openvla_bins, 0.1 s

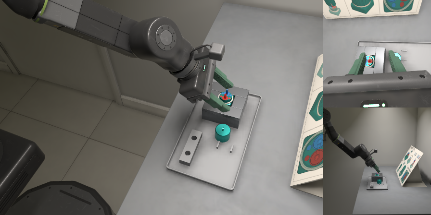R 145 -27 715, 70 46 55, -22 87 -44, 52. Camera 671, -10 -61 -79

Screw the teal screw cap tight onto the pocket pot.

128 130 127 131 133 141 121
